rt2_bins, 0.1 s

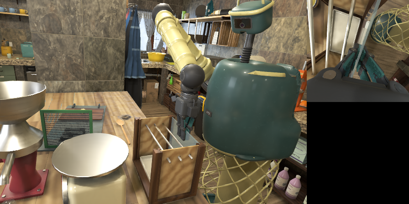R 444 229 199, 1 0 -100, -100 -10 -1, 5. Base. Camera 744 831 557, -25 -91 -34, -97 24 8

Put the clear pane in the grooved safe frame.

0 128 128 127 129 128 128 208 128 128 128
